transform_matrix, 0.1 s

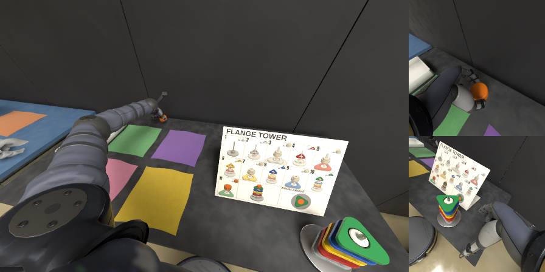R 399 -432 242, -20 28 -94, 80 59 0, 72, tips 15 -12 123, 16 106 124, 6 43 74, -10 40 66, -22 39 60. L 642 668 67, 42 -10 -90, -24 -97 0, 41, tips 15 -18 124, 24 -73 125, 7 -73 125, -10 -43 56, -22 -42 51. Base. Head 30 42. Camera 123 42 585, 64 37 -67, 50 -87 0
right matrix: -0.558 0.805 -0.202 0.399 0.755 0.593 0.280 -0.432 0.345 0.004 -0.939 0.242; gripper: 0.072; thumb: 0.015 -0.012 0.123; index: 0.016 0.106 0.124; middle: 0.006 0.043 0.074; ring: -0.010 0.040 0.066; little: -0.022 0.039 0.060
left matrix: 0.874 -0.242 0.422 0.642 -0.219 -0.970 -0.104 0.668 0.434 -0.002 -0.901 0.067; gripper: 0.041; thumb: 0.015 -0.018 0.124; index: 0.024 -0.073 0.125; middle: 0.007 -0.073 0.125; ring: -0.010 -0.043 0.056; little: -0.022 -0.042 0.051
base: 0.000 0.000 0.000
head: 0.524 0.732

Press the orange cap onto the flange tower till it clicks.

right matrix: -0.558 0.805 -0.201 0.398 0.755 0.593 0.280 -0.433 0.345 0.005 -0.939 0.242; index: 0.015 0.106 0.124; middle: 0.006 0.044 0.073; little: -0.021 0.039 0.059
left matrix: 0.859 -0.292 0.420 0.651 -0.252 -0.956 -0.150 0.637 0.445 0.023 -0.895 0.098; gripper: 0.026; thumb: 0.017 -0.040 0.119; index: 0.023 -0.062 0.123; middle: 0.007 -0.061 0.121; little: -0.021 -0.042 0.051
base: 0.000 0.000 -0.001
